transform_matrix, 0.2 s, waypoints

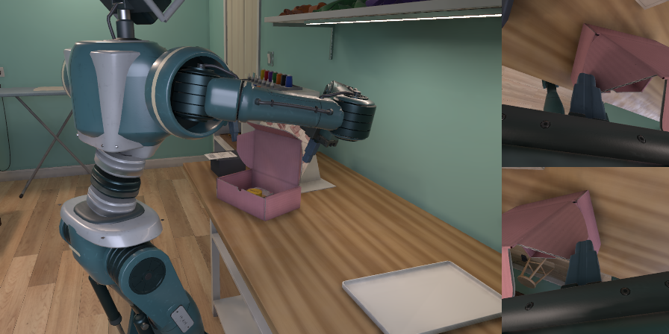R 489 -171 185, -10 36 -93, -8 -93 -35, 0. L 501 159 184, -11 -33 -94, 0 -94 34, 0. Base. Camera -436 -874 530, 67 68 -31, 72 -70 1
right matrix: 0.992 -0.081 -0.096 0.489 -0.042 -0.934 0.355 -0.171 -0.118 -0.348 -0.930 0.185; gripper: 0.000
left matrix: 0.994 -0.005 -0.108 0.501 -0.041 -0.941 -0.335 0.159 -0.100 0.337 -0.936 0.184; gripper: 0.000
base: 0.000 0.000 0.000

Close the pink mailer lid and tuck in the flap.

right matrix: 0.974 -0.099 -0.206 0.475 -0.038 -0.959 0.280 -0.150 -0.225 -0.264 -0.938 0.180
left matrix: 0.977 0.010 -0.214 0.485 -0.046 -0.965 -0.257 0.140 -0.209 0.261 -0.942 0.177
